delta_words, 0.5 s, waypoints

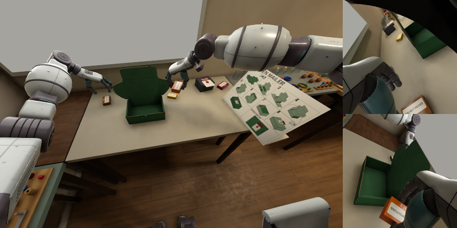R 33 405 556, 3 100 10, -95 -1 33, 46, tips 22 24 153, 30 90 155, 6 90 154. L -489 511 643, -3 100 8, -95 0 -31, 71, tips 21 -12 153, 29 -103 155, 6 -104 155. Base. Head -10 50. Camera 618, 0 77 64, 100 0 0

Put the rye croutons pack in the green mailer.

R left 162 down 93 near 38 tipnear 1 ccw 28 close 15t501507499i500495499m500497499 L left 2 down 4 open 1t500499500i500500500m500501500 B500500500
